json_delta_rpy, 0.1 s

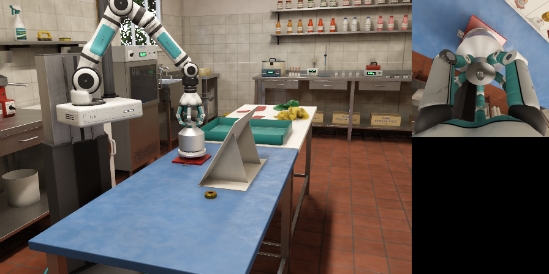R 324 374 180, 0 -1 -100, 1 -100 1, 51, tips 0 -33 146, 32 -11 146, 20 28 147, -20 28 146, -32 -10 146. Base. Camera 1572 -865 543, -66 71 -24, 73 68 -2

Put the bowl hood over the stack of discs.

{"arm": {"position": {"x": 0.0, "y": 0.6, "z": -1.5}, "grip": 0.23}}
